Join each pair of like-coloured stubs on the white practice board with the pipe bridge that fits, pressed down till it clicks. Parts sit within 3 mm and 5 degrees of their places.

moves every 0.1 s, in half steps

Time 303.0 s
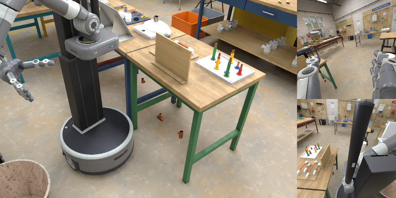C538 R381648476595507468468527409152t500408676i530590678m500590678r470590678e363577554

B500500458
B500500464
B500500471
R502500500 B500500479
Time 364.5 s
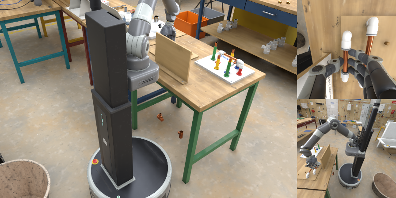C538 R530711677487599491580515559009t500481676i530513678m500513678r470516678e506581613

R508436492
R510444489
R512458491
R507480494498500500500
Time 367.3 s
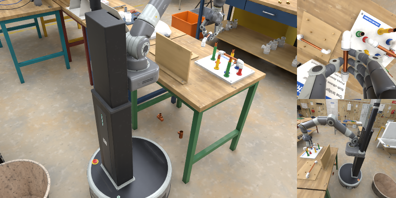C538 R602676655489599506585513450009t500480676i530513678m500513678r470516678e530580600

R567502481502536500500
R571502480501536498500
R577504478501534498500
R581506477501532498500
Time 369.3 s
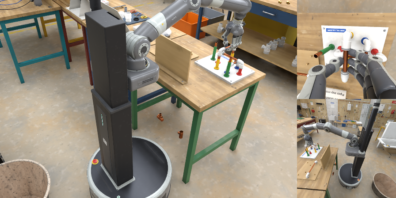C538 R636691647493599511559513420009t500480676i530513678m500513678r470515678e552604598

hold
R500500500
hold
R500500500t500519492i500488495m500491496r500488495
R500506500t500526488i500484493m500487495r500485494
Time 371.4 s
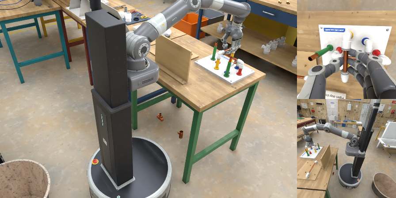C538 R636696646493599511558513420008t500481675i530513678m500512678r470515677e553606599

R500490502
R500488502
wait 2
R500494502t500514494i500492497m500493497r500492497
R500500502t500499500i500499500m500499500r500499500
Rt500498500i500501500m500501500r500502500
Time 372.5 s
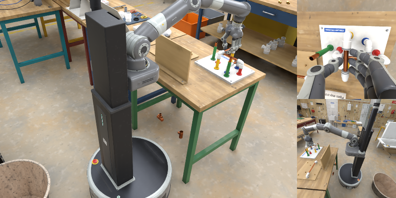C538 R636695647494599511559513420015t500477675i530517678m500516678r470519678e552605598

R496468499t500501500i500501500m500502500
R488456503t500501500i500504500m500504500
R475448508t500497500i500507500m500507500r500504500
R451460517503496495500e444438514
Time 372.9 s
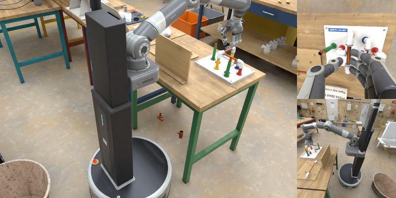C538 R633686647494599511559513420019t500477675i530520678m500520678r470521678e549599598

R430478524505490488500
R424488528508484483500
R430494526511480479500m500501500r500501500
R439502520510478475500
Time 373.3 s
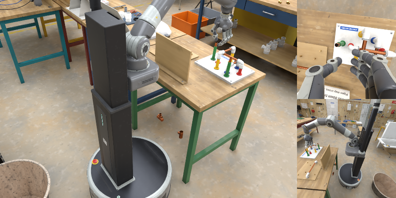C538 R618682653505598518569510428026t500474676i530524678m500524678r470524678e531581600

R443504519510478473500
R447504520508476473500
R449502517506476474500
R447504518506476474500
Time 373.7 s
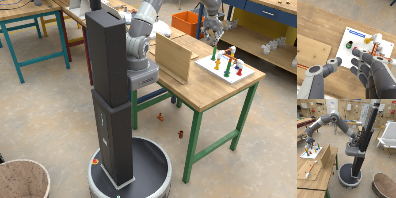C538 R606683658521594526582498442026t500474676i530524678m500524678r470524678e518569595

R443506521504476474500
R443506521501476473500
R442506523499474473500
R440508524497474474500
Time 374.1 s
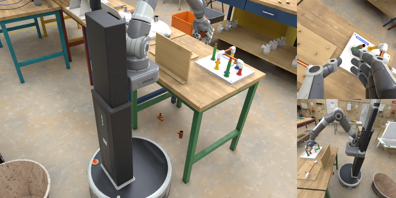C538 R593684663534588533589481459026t500474676i530524678m500524678r470524678e509563592

R439510522496474476500
R438510524492474477500
R436510525488474478500
R435510527487472481500
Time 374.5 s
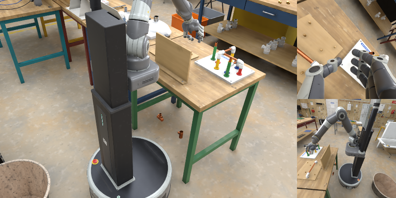C538 R580687668542583536591463480026t500474676i530524678m500524678r470524678e498561594

R435512527485472481500
R436514525481472484500
R437514528481472488500
R441516527479472491500
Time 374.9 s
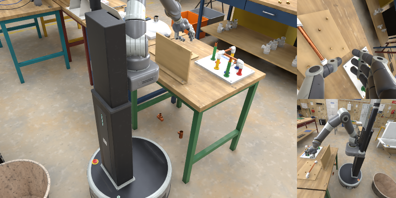C538 R565689674544583535587452506026t500474676i530524678m500524678r470524678e485564600

R442516525478472493500
R442518525479472497500
R447520526477472500500
R447526528476472504500
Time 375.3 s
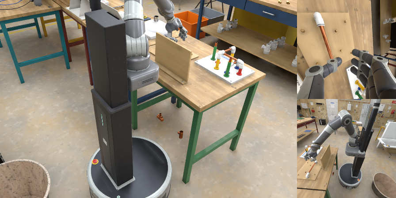C538 R553693680539587529581452533026t500474676i530524678m500524678r470524678e479567603

R441532529477472506500
R443538529481478507500
R449544527487484505500
R462540522493490504500
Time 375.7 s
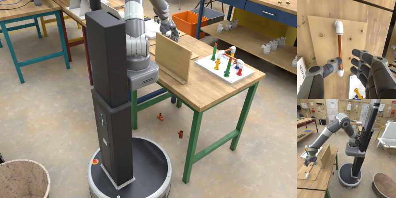C538 R540702687531592522576462553026t500474676i530524678m500524678r470524678e479572609

R477530514497496503500
R487518507
hold
hold
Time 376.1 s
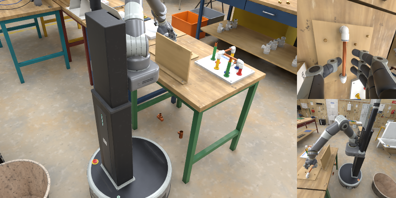C538 R537707689530593521575464555026t500474676i530524678m500524678r470524678e479575612

hold
R504518499500498502500
R506538500
R509542504
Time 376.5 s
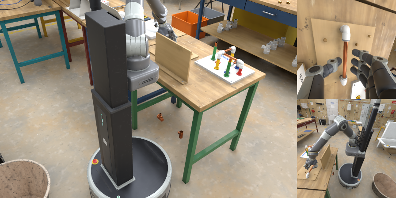C538 R537711689529593521575464556026t500474676i530524678m500524678r470524678e481577614

R508534506
R507526504
R507520502
hold
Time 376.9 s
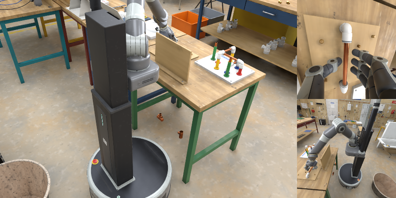C538 R539717690529593521575464556026t500474676i530524678m500524678r470524678e483581617

R500502500
hold
Rt500503500i500495500m500495500r500496500
Rt500504500r500495500
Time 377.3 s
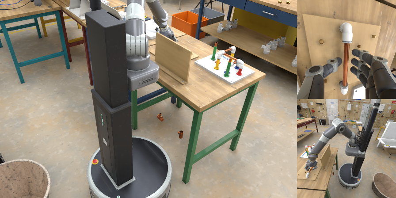C538 R539718690529593522575464556025t500475675i530523678m500523678r470524678e483582617

Ri500494500m500495500r500495500
Rt500504501i500494500m500494500r500495500
Rt500504501i500494500m500495500r500495500
Rt500504500i500494500m500494500r500495500
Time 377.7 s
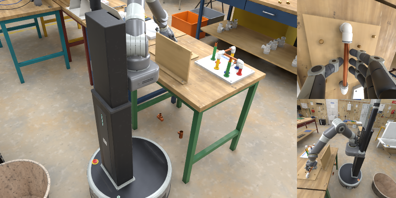C538 R539718690529593522575464556014t500479676i530516678m500516678r470517678e483582617

Rt500506500i500494500m500494500r500495500
Rt500500499i500499500m500499500r500495500
Rt500505498i500497498m500498498r500498499
Rt500511495i500494497m500494497r500496498
Rt500518492i500491496m500491496r500493496
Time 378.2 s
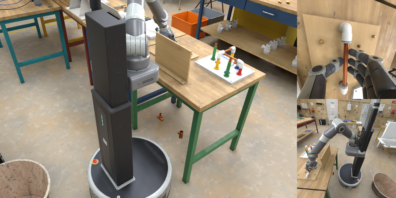C538 R539718690529593522575464556010t500480676i530514678m500514678r470514678e483582617

Rt500519492i500490496r500492496
R500498500t500518493m500491497r500492497
R500488500
R502478500t500517493
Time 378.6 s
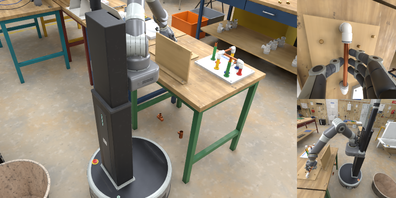C538 R539716690529593522575464556009t500482676i530514678m500514678r470514678e483581617

R502468500
R501460498
R503448495
R506438490
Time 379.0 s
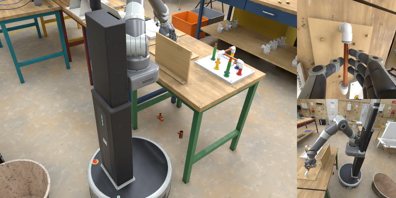C538 R540706689529593522575464556009t500481676i530513678m500514678r470514678e482576613

R509440487
R509454487
R506476492
hold
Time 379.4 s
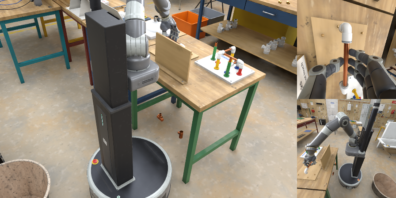C538 R541698687528593522575464556009t500481676i530513678m500514678r470514678e482570607

hold
hold
R516484492
R534468481500502500500
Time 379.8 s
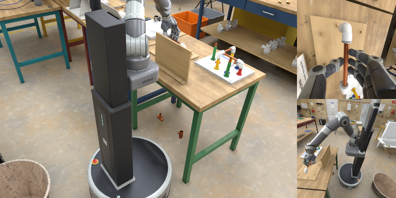C538 R544696686529593522575464555009t500481676i530513678m500514678r470514678e483570606

R553454472500504500500
R564448467498508500500
R574444465498512500500
R579446461500516500500
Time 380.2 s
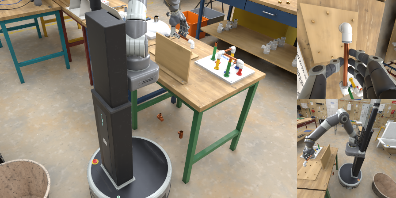C538 R559685678530593519579464550009t500481676i530513678m500514678r470514678e488565600

R584452458500516500500
R586458457500516498500
R588468457500518498500
R590474456500518500500
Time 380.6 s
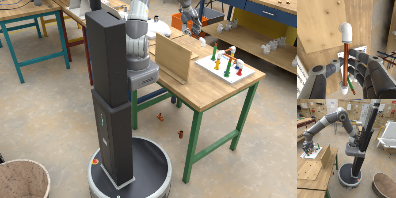C538 R578676668533593515585464539009t500481676i530513678m500514678r470514678e494562597

R594482455500516500500
R593490453500516498500
R591496454500516498500
R591500454500516500500
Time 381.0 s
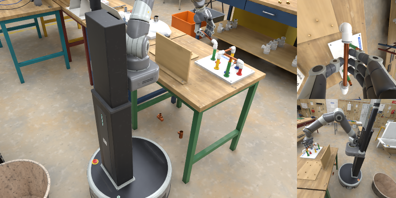C538 R599674658534593511589464528009t500481676i530513678m500514678r470514678e504564597

R593504453500516500500e543522514
R591506454500514498500
R581506461501510498500
R570508466501508498500
